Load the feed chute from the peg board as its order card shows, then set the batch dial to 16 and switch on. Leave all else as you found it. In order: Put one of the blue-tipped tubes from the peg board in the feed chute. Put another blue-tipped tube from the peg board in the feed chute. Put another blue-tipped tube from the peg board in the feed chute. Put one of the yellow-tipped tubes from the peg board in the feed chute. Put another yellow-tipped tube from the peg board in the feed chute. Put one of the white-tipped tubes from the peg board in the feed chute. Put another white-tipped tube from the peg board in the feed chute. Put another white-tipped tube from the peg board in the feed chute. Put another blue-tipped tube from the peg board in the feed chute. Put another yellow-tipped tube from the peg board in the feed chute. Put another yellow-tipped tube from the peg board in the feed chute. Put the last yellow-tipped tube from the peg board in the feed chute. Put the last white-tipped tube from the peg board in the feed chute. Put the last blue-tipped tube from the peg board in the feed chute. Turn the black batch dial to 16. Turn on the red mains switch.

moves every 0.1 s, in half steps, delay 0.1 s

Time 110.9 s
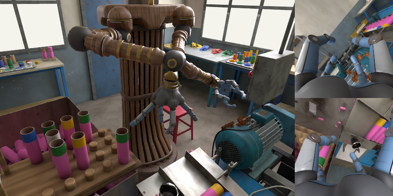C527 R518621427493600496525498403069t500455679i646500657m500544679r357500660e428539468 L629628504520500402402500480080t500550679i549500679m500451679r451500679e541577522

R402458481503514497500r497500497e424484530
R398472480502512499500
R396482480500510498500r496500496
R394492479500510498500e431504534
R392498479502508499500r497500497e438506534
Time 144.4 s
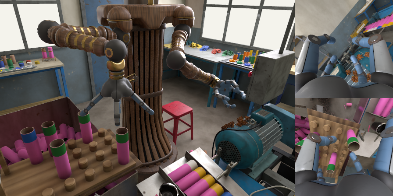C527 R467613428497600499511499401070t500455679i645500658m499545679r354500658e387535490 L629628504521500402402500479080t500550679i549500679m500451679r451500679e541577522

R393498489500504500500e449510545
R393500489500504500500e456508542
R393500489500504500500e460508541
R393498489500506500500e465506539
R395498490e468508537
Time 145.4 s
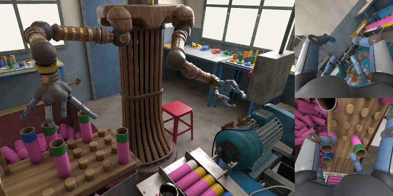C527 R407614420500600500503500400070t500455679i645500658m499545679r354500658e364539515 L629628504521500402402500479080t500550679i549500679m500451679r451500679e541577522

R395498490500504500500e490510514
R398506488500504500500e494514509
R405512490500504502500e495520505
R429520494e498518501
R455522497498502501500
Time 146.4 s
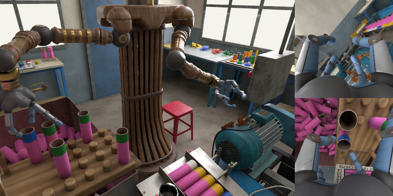C527 R375619416501600500499500400070t500455679i645500658m499545679r354500658e360544520 L629628504521500402402500479080t500550679i549500679m500451679r451500679e541577522

hold
R501512504t500505500m501494500
R501528504
R501532502t500505500
R501528502t500505500m500494500
R503520503t500505500m500494500
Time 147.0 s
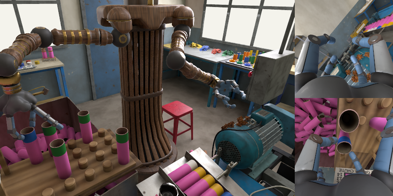C527 R375625416500600500499500400060t500460679i645500658m500539679r354500658e360547520 L629628504521500402402500479080t500550679i549500679m500451679r451500679e541577522

R503512505t500505500m500494500
R501504504t500505500m500494500
Rt500502500m500499500
Rt500503499i500499500m500495498r501500501
R501494502t500505497i497500503m500490495r506500505
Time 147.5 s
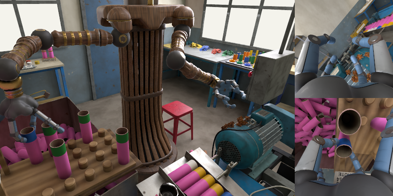C527 R375628416500600500499500400049t500466679i645500658m500534680r354500658e359549520 L629628504521500402402500479080t500550679i549500679m500451679r451500679e541577522

R501470502t500508496i492500506m500486494r508500506e506480493
R501440502i490500508m500488494r508500506
R501406504t500508497m500488495r508500506
R501384504i492500506r508500506e510448492
R501372504i492500505r508500505e515436491
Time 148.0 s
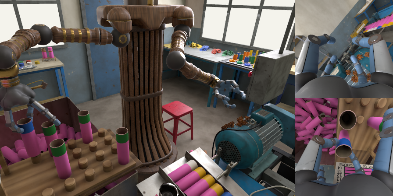C527 R375613416500600500499500400046t500466679i636500666m500532678r365500666e360543520 L629628504521500402402500479080t500550679i549500679m500451679r451500679e541577522

R503370503i492500505r508500505e519436488
R510370502i492500505r508500505e524440488
R523374506500498502500i492500505r508500505e526438486
R559398511499496506500i493500504r509500505e526444488
R593426516498494508500e524454488
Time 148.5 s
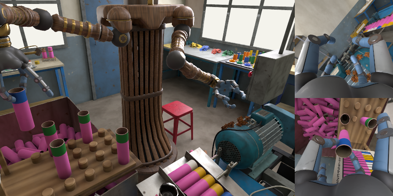C527 R379579417499600499500499400046t500466679i623500674m500532678r377500673e364525520 L629628504521500402402500479080t500550679i549500679m500451679r451500679e541577522

R617460520498492508500m500489496r506500503e523468483
R626484522498492508500e524476477
R631496521498492508500e528480472
R631498521498492508500i498500500r502500501e534480465
R631498521498492508500e541480459
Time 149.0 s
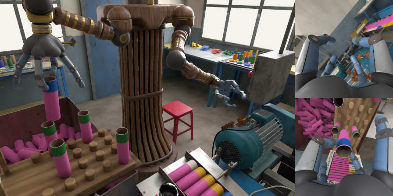C527 R411572421491599496507497400046t500467679i620500676m500532679r383500677e370514517 L629628504521500402402500479080t500550679i549500679m500451679r451500679e541577522

R631498521498492508500i498500501r501500500e547482454
R631498521496492507500i497500501e549496445
R630498523496492507500e550518432
R628498523498492508500e561512431
R629498521498492508500e575494434
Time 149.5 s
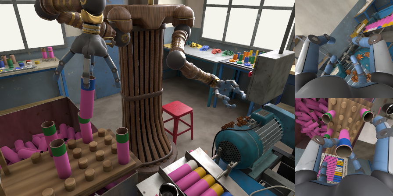C527 R447572426482598492515495401046t500467679i615500677m500532679r385500677e382511505 L629628504521500402402500479080t500550679i549500679m500451679r451500679e541577522

R631498521496492509500e586484437
R632498524496490509500e592484441
R630506523498490510500e597490442
R628514523496490509500e606496442
R623532521495490511500e609506445
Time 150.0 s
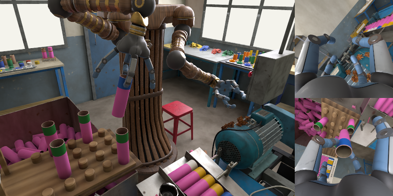C527 R483573430473596488524494403046t500467679i615500677m500532679r385500677e405506488 L629628504521500402402500479080t500550679i549500679m500451679r451500679e541577522

R619546520495488513500e615514447
R611564518494486515500e614526449
R601578518494484515500e611536454
R588594518494484515500e606548459
R578602516492484516500e604556465
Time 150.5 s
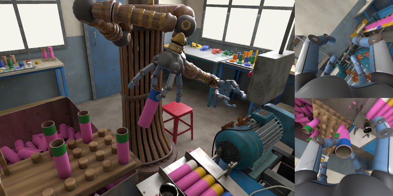C527 R513590434462590479536494407046t500467679i615500677m500532679r385500677e436510475 L629628504521500402402500479080t500550679i549500679m500451679r451500679e541577522

R570606516492484516500e606552473
R568608515494484515500e608548482
R569608513494484515500e609558487
R568610515494484517500e610572491
R564606514494484517500e606582496
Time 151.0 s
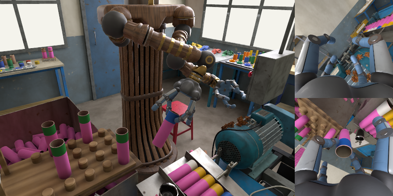C527 R532620437451581468550496414046t500467679i615500677m500532679r385500677e466524468 L629628504521500402402500479080t500550679i549500679m500451679r451500679e540577522

R561598513492486515500e598578504
R547580510493488511500e580566508
R533558508496490507500e558550509
R515528506
R503506503
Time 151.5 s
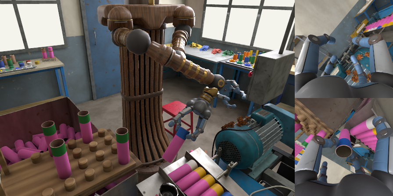C527 R545642439445573459559499420046t500467679i615500677m501532679r385500677e490542469 L629628504521500402402500479080t500550679i549500679m500451679r451500679e540577522

R498498501
hold
hold
hold
R502520507497500505500
